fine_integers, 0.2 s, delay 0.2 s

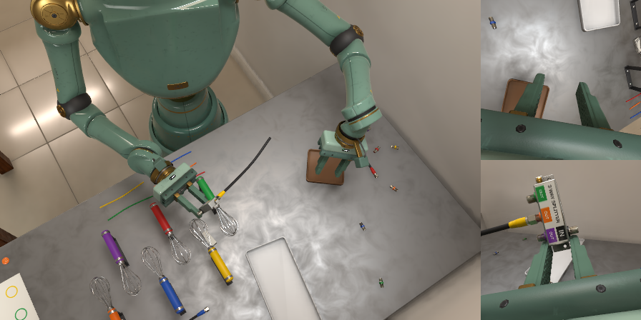R 528 13 224, 79 61 -2, 60 -78 19, 25. L 480 355 203, 26 -28 -92, -24 -94 22, 44. Base. Camera 896 43 1337, -40 7 -92, 19 98 0
52830,1332,22376,-18589,-8312,-19477,2488,47966,35533,20266,28335,-3013,4241,4417,0,0,0

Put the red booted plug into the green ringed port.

52839,1316,22401,-18580,-8288,-19486,0,45257,45241,12964,30086,850,2039,4417,1,-2,0
